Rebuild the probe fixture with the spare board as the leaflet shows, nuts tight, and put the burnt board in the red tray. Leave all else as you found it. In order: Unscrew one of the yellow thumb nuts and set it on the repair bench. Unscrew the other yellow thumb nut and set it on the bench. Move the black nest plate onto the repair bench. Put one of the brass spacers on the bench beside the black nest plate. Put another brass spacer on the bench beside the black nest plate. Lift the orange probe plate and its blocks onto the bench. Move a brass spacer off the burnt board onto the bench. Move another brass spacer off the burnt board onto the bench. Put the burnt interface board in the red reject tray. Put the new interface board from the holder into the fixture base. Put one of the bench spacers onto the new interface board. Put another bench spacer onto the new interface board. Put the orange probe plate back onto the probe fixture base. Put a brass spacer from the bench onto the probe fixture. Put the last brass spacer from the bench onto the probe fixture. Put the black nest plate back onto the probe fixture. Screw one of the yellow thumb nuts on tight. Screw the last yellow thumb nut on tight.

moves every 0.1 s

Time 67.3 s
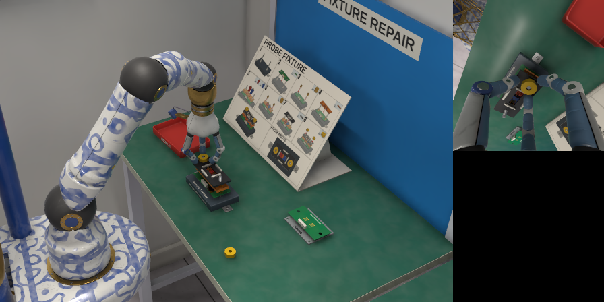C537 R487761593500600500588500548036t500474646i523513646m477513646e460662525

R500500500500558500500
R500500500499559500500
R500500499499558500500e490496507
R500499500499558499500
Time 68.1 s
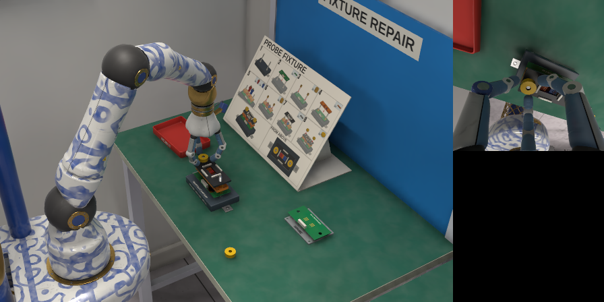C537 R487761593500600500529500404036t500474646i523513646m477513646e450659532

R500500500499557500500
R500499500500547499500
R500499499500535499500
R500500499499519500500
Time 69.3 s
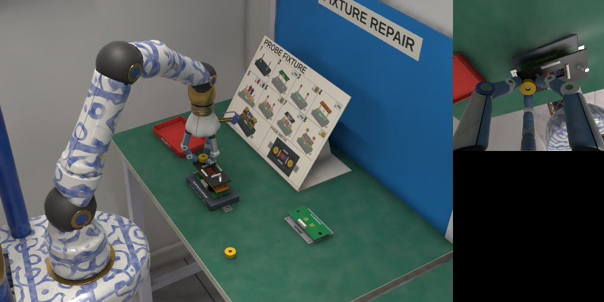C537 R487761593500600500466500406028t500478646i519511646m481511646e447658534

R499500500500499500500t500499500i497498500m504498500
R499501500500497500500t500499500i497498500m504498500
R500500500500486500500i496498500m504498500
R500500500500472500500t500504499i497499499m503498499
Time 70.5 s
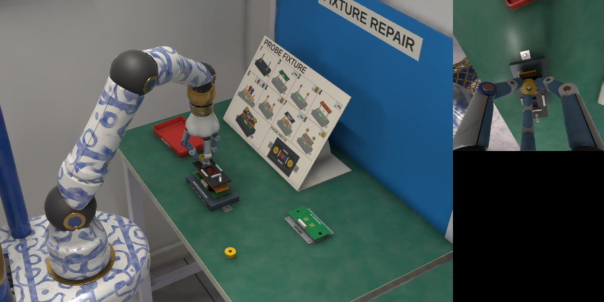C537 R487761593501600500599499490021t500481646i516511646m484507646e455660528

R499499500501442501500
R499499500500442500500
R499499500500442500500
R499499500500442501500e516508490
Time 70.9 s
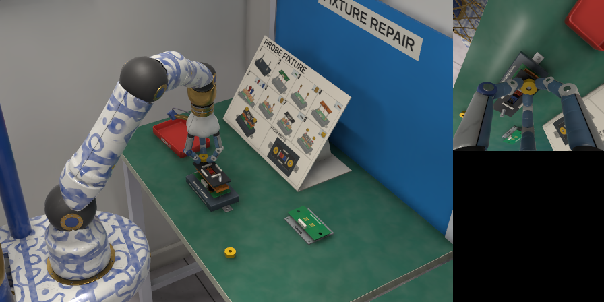C537 R487761593500600500572500570021t500482646i515512646m484508646e460662525

R498499500500442501500
R498499500501443500500i489489493m515496494
R498499500501442500500e517511490
R498499500500442501500
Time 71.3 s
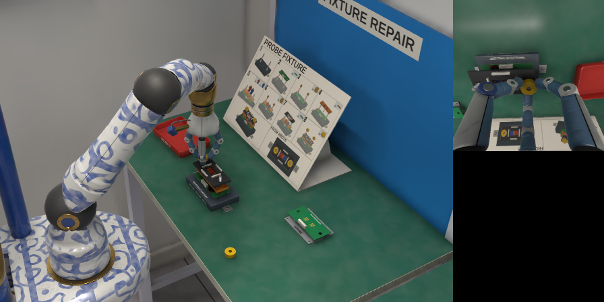C537 R487761593500600501492500600021t500481646i515511646m483508646e467666520

R498499500500442501500
R498499499500443500500
R498499499500442500500m515497493e519516491
R498499499500442500500
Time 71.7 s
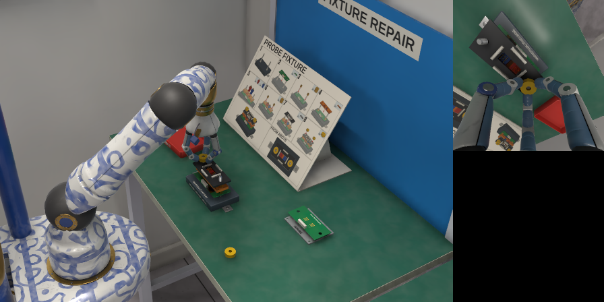C537 R487761593500600500418500558021t500481646i516511646m484508646e475672517

R498499499500442500500
R498499499500444500500
R499499498500453501500e515517494
R499499498500465500500
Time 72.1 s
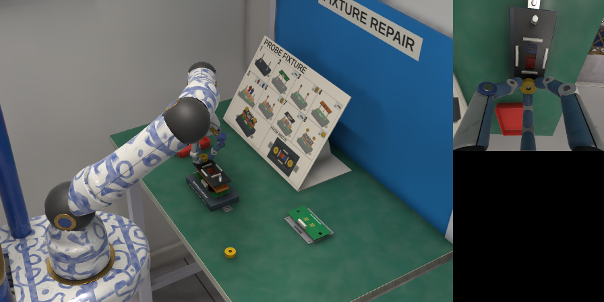C537 R487761593500600500400500492021t500481646i516510646m484508646e482680514

R499499498500481500500
hold
R499499499499499500500
Ri488492494m514498494
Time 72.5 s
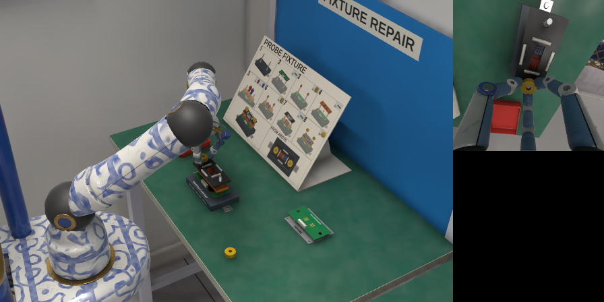C537 R487761593500600500403500474021t500481646i516510646m485508646e483681514

hold
Rt500507497i491494495m510498496
R500499498500501500500t500502499i497498498m504499498
R500499498500504500500t500499500i501500500m499500500
R499500498500515500500t500498500i501500500
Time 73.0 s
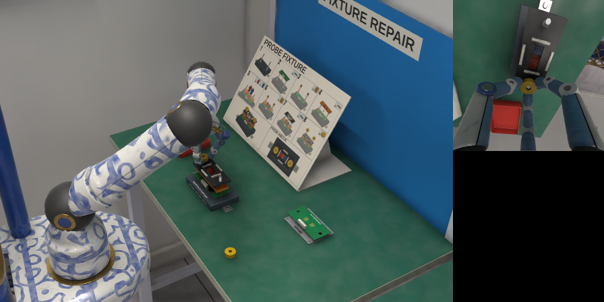C537 R487761593500600500402500479024t500479646i517511646m483508646e483681514

R499500499499528501500t500498500i502500500m499501500
R499500499499543501500t500498500i502501500m498501500e490488504
R500500499499554500500t500496500i504502500m495503500
R500500500499557500500i504502500m494504500
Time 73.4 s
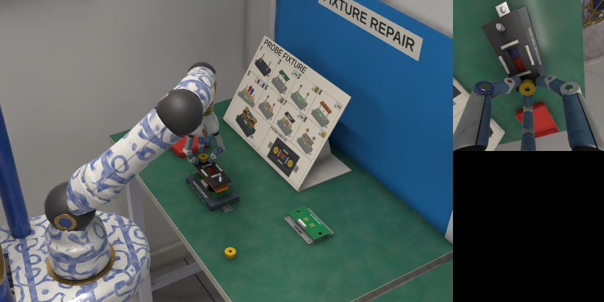C537 R487761593500600500411500545031t500475646i520512646m480511646e478675515

R500499500499557500500m494504500e483484507
R500499500500559500500m497502500
R500500500500559500500m500501500
R500500500499558500500e483487509
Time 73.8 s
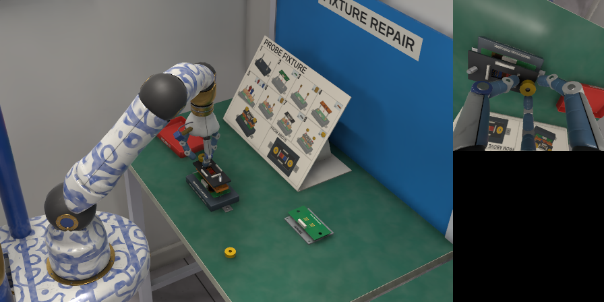C537 R486761593500600500478500598037t500473647i522513646m476513646e470668519

R501500500499558500500
R501500499499558500500
R500499500500558500500e485491508
R500499500500558500500
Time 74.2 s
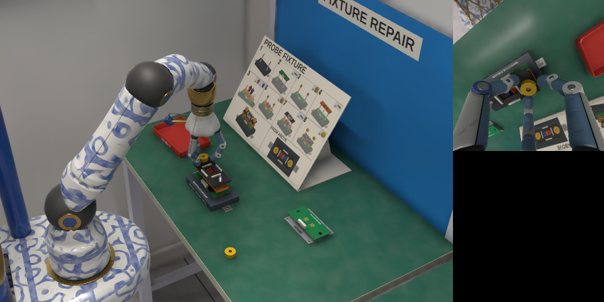C537 R487761593500600500561500579037t500473647i522513646m477513646e463664523

R500500499499558500500
R499500500499558500500
R499500500499558500500e488495508
R500500499499557499500
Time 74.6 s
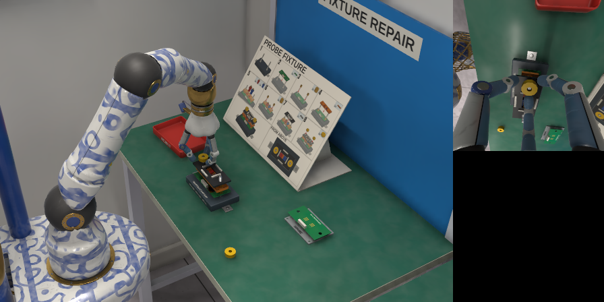C537 R487761593500600500600500504036t500473647i522513646m477514646e457661527

R501500500500557499500
R500499500500558500500
R500499500500558500500
R500500500499557500500e492498506
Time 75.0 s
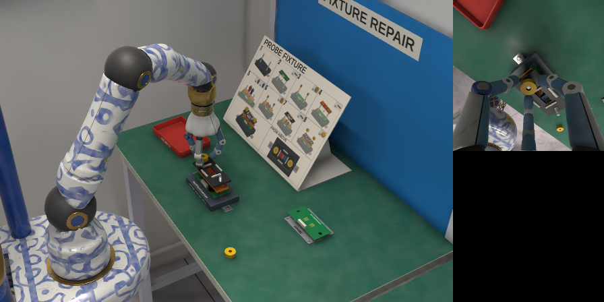C537 R487761593500600500575500433037t500473647i522513646m477514646e452659530

R499500500499558500500
R500500500499558500500
R500500500500556499500
R500500499500547499500i500501500
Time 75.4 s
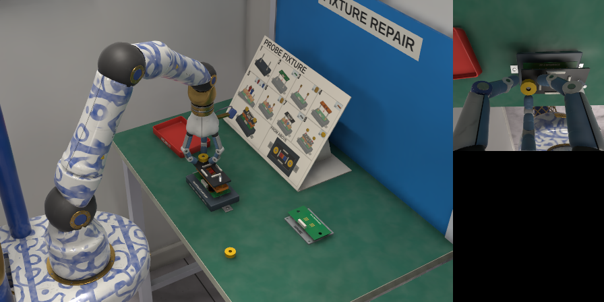C537 R487761593500600500489500401037t500473647i523512646m477513646e448658533

R500500499500535500500
R500500500499520500500
hold
hold
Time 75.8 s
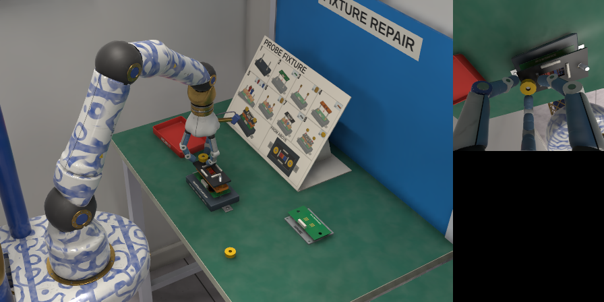C537 R487761593500600500465500407037t500473647i523513646m477513646e446658535

hold
Rt500505500i496498500m504497500
R500499500500499500500
Rt500505500
R501500500500499500500t500505500i496498500m504498500
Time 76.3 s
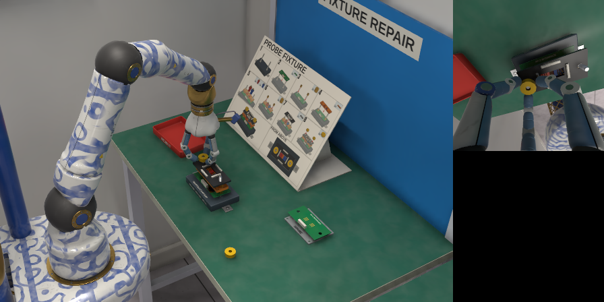C537 R487761593500600500465500406029t500478647i520511646m480511646e446658534

Rt500505500i496498500m504498500
R500500500500497500500t500501500m504498500
R500499499501485500500t500499500i496498500m500500499e505500495
R500500499501472500500t500505498i496497498m505497498
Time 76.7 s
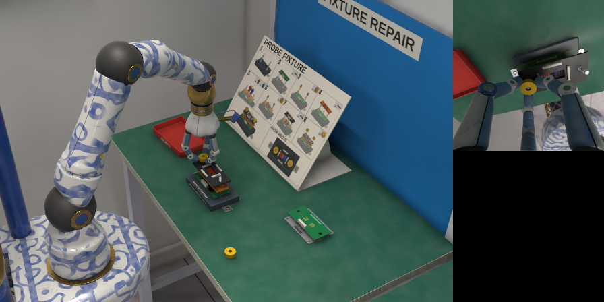C537 R487761593500600500475500403025t500479647i517511647m482510647e447658534

R500500500500460500500t500512495i488492494m512493494
R499500501500450500500t500518491i483488489m519489489
R500499500500445500500t500518491i482487488m519489489
R500499500501445501500t500517492m517488489
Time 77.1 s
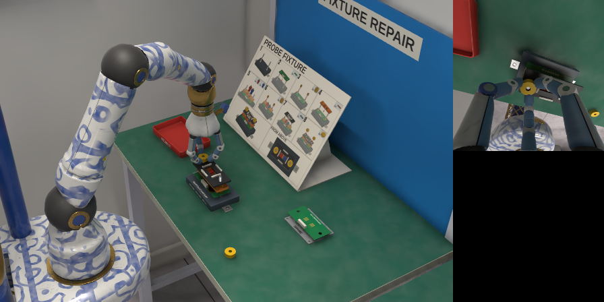C537 R487761593501600500544499410020t500481646i515510646m485510646e450659532

R499499500501445501500m517488490
R499499500501445500500e511503491
R499499500500444500500i483486489
R499499499500444500500
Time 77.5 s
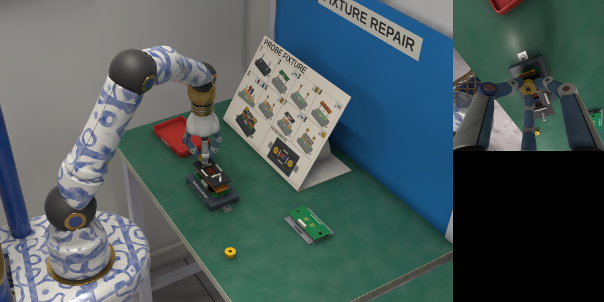C537 R487761593500600500596500472020t500482646i515510646m485510646e455660529

R499499499501445500500
R499499499501445501500
R499499499500445501500e514506491
R499499500500445500500
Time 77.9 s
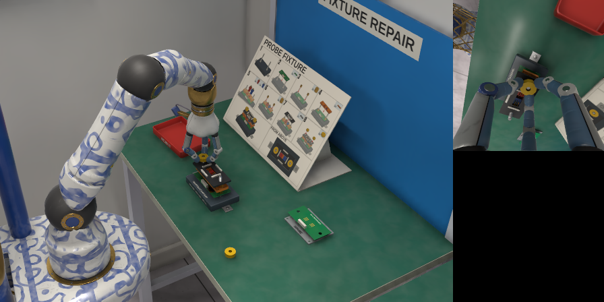C537 R487761593500600500585500553020t500482646i515510646m485510646e460662525

R499499499500445500500i484485488m516486489
R499499499500445500500e516508490
R499499499501445501500
R499499499501445501500
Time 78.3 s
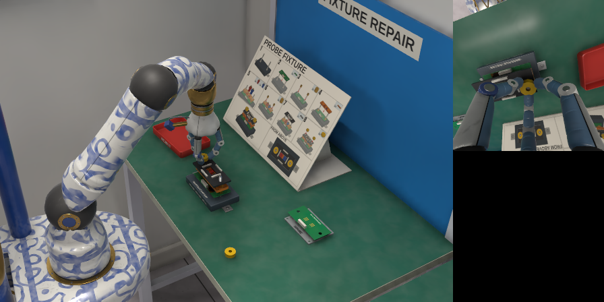C537 R487761593500600500518500598020t500482646i515510646m485510646e466665521

R499499499500445500500
R499499499500445500500e517513491
R499498499500445500500
R500498499500445500500i485484489m517487490
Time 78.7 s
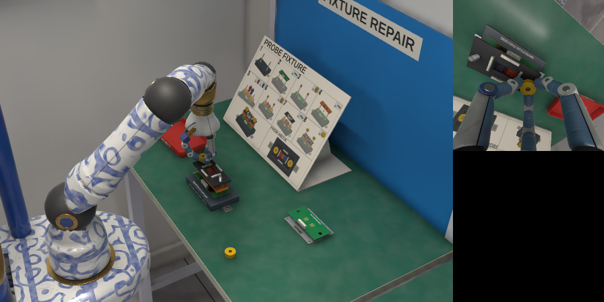C537 R487761593500600500439500579020t500481647i515510646m484509646e473671518

R500498499500445500500e518517491
R500497499501446501500
R500497499501454501500
R500499500500465500500
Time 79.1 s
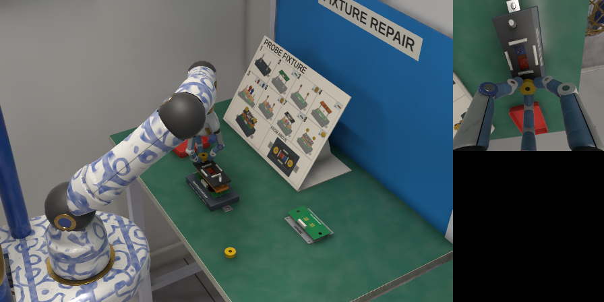C537 R487760593500600500402500521020t500481647i516509646m485509646e480677514

R500500500500481500500
Rm514487490
Rt500515493i487488492m511489493
Rt500513494i490490494m508491495
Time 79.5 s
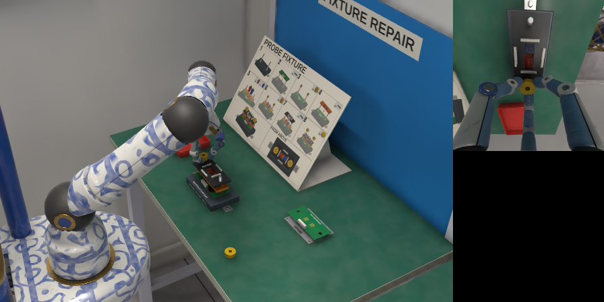C537 R487760593500600500400500497020t500480647i516508646m485509646e481679514

R500499500
R500494500t500515493m507491495
R500489500
R500483499
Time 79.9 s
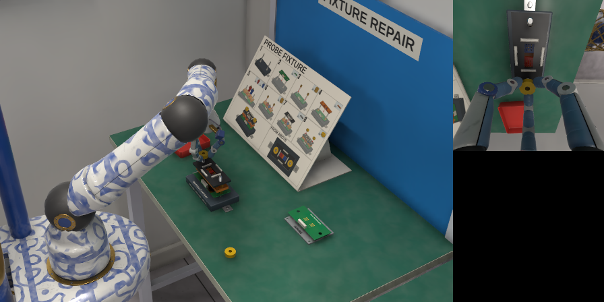C537 R487758593500600500400500497021t500480647i516508646m485509646e481678514

R500479497
R501483489499504500500
R503490480499509500500e493492482
R504499469500515500500e491491473
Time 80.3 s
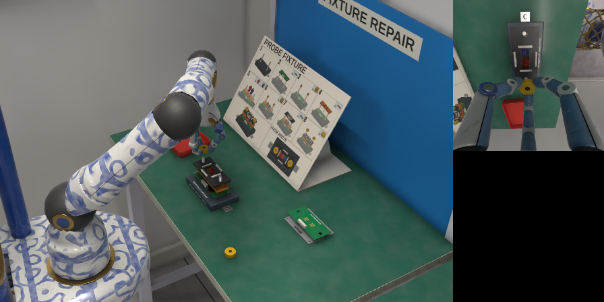C537 R487751588500600500400500503021t500480647i516508646m485509646e477674509

R506506460500521500500e487488467
R507511454500526500500e482487465
R507515450499528501500t500517492i488489492m509489494
R507519448499529501500t500518491i486488491m511487493
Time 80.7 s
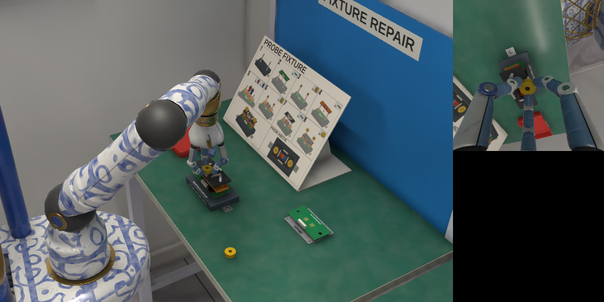C537 R490755569500600500408500539021t500480647i516508646m485509646e470669493

R507522449499530500500t500520490i484487489m513486491
R507523452499529500500t500519491
R507524454499528500500
R506522460500525500500i486487490e488498485
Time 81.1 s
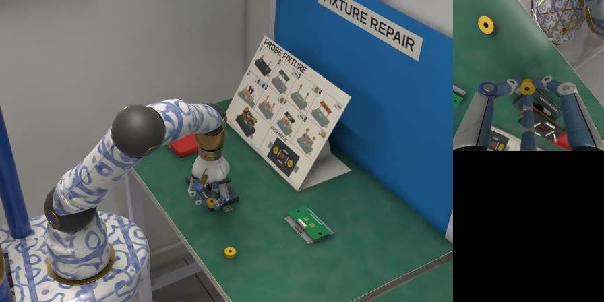C537 R493764550500600500430500571020t500480647i515508645m484508646e461665483

R504520469500520500500
R503523481499511500500
R501526490499504500500
R500521497
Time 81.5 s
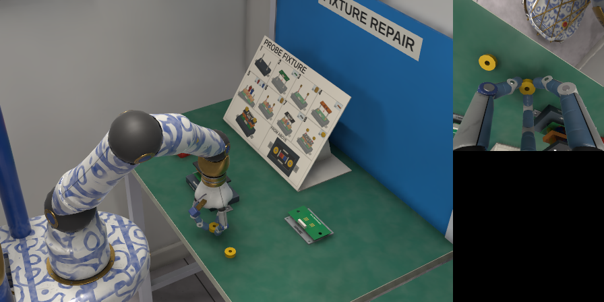C537 R495776538500600500450500586020t500480647i515508645m484508646e462666481

R499514499
R500507500
Rt500517492i489488493m509489494
Rt500515493i492490495m506491496
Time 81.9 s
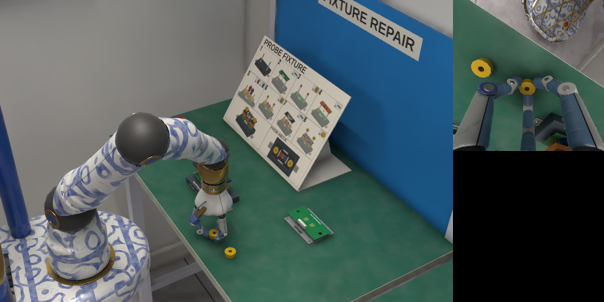C537 R495780537500600500449500586020t500480647i515508645m484508646e464668481

hold
Rt500511495i494493496m505494497
Rt500504499i498497499m502497499
R500499501t500499500i500500499m500500499
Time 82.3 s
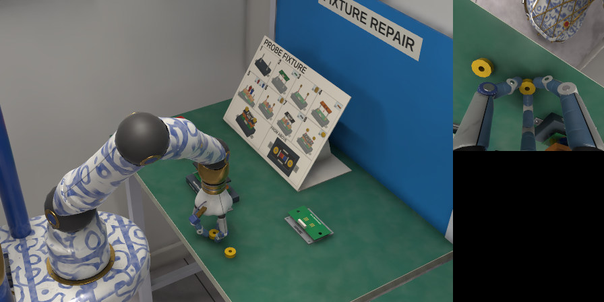C537 R495780537500600500449500586021t500480647i516508646m484508646e464668481

R500498500t500499500i501500500m499500500
R500499500t500499500i501501500m498501500
Rt500498499i502501500m498501500
Rt500495499i505503500m495503500
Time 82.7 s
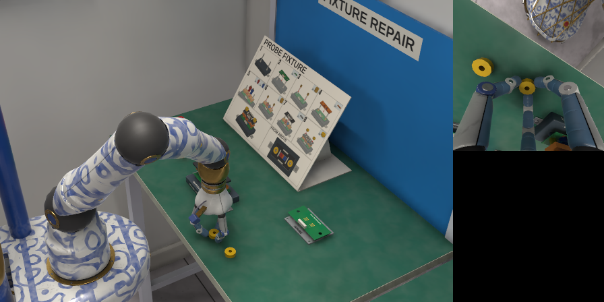C537 R495780537500600500449500586026t500477647i518510646m482509646e464667482

Rt500490499i510506500m490506500
Rt500486500i514509501m486509501
Rt500484500i517510501m484510501
R500499500t500485500i515509501m485509500
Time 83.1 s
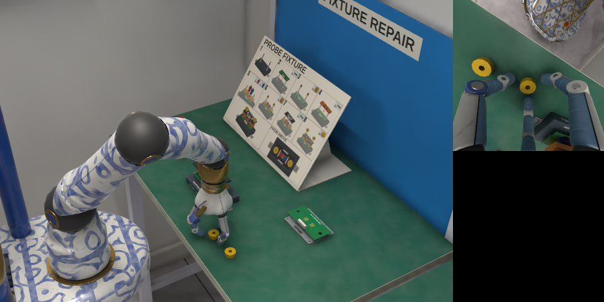C537 R495780537500600500449500586050t500466647i528516646m472516647e464667481

R500494500i510506500
R500487500
R500477503
R500470508
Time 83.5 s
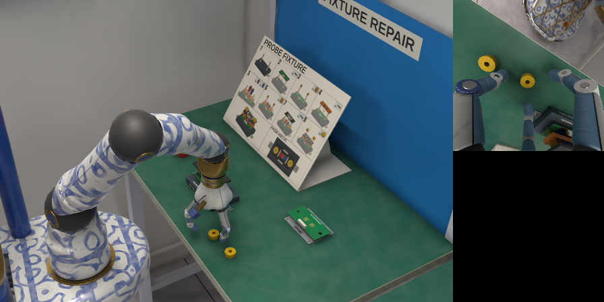C537 R495774538500600500449500586077t500453647i540523647m460523646e460665481

R501470517
R502473527e502497511
R502473539e509499518
R502472546e512500525
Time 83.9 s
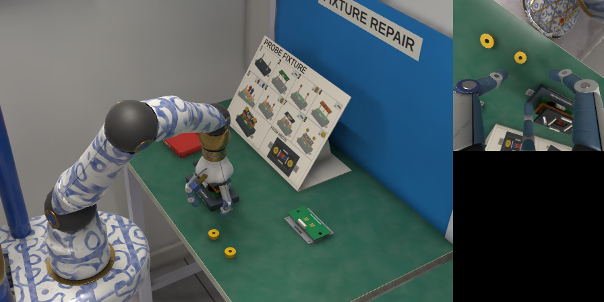C537 R496763547500600500449500586077t500453647i540523647m459523646e459663486

R502479550e516503530
R502487550e520507532
R502496543e519509529
R501503533e516509524
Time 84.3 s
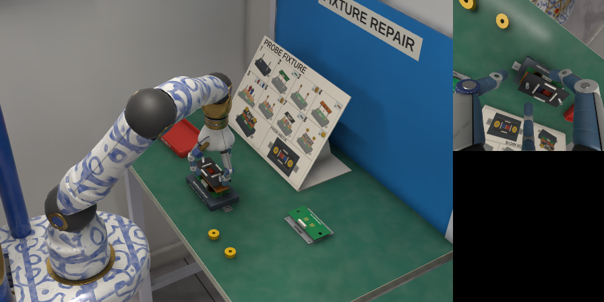C537 R496755570500600499449500586077t500453647i540523647m459523646e467665500

R500514520e514509516
R500522510
R500522503
R500516500
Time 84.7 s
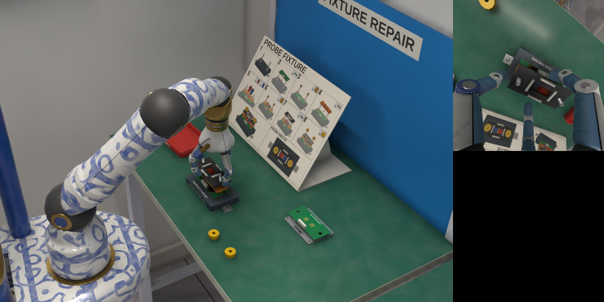C537 R496763576500600500449500586077t500453647i540523647m459523646e472669505

R500508499
hold
hold
hold
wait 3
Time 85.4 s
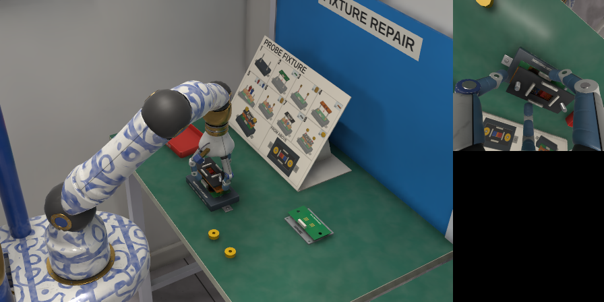C537 R496765576500600500449500586077t500453647i540523647m459523646e473670505

Rt500505500i496498500m504498500
hold
Rt500505500i496498500m504498500
Rt500505500i496497500m504498500
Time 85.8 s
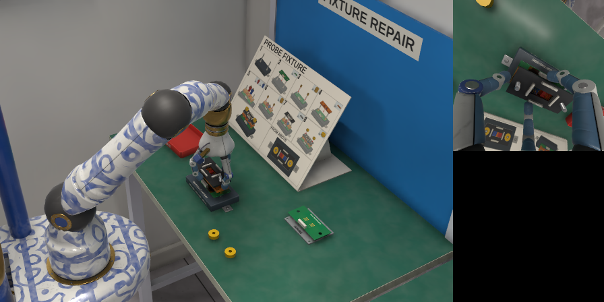C537 R496765576500600500449500586069t500458647i537521647m463521646e473670505

Rt500505500i496497500m504498500
Rt500505500i496497500m504498500
Rt500505500i495498500m504498500
Rt500501500i495498500m499500500
Rt500502499i498499499m502499499
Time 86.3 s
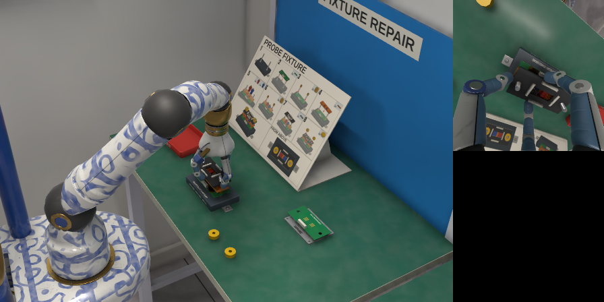C537 R496765576500600500449500586061t500463647i533519647m465520647e473670505

Rt500506498i494496498m507496498
Rm508496498
hold
Ri494497499
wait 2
R500494500
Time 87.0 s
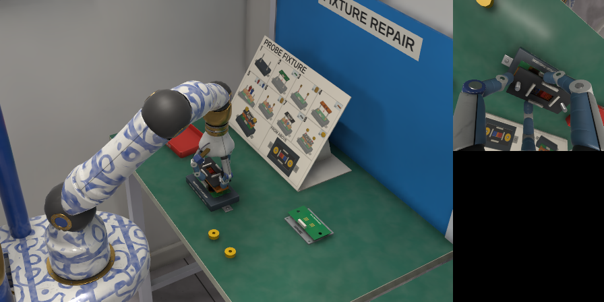C537 R496765576500600500450500586059t500464646i532518646m466519646e473670505

R500487500
R500482500
R501479499
R501477496
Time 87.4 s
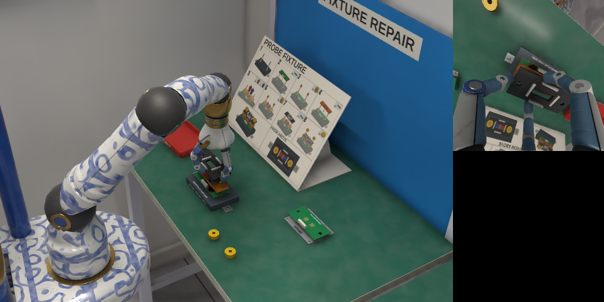C537 R497758576500600500449500586059t500464646i532518647m466520646e470667504

R501479489
R503488479
R504498469e491497477
R505505458
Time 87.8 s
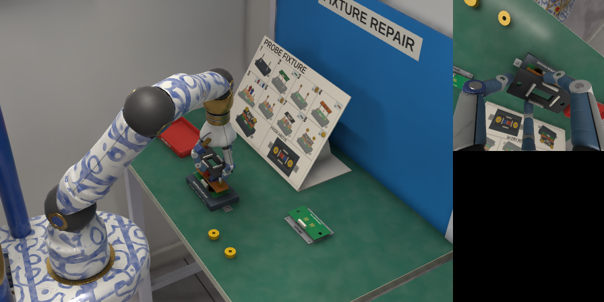C537 R498752567500600500449500586059t500464646i532518647m466520646e465664497

R507508449500499500500
R507513446
R507517446499499500500
R507521448499499501500
